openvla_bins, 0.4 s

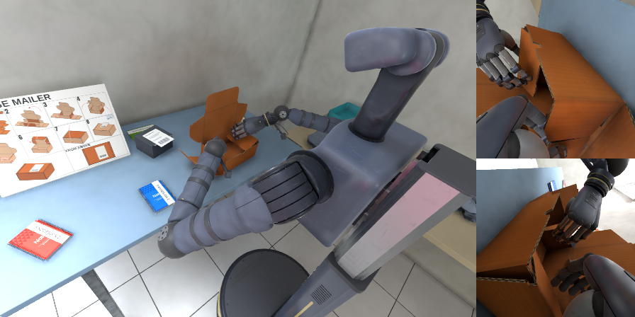R 10 -108 1083, -63 28 72, -66 28 -69, 57, tips 16 8 125, 21 80 125, 4 81 125, -12 82 122, -27 84 109. L -121 -17 987, -59 22 77, -65 43 -62, 0, tips 15 -39 124, 21 -51 125, 5 -52 125, -13 -52 121, -28 -50 109. Base. Camera 703, 15 -74 -65

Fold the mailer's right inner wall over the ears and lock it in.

124 129 126 135 130 122 100 128 140 127 128 122 128 128 124 127 128 122 128 128 123 128 128 128 128 128 128 128 0 128 128 128 128 128 128 128 128 128 128 128 128 128 128 128 128 128 128
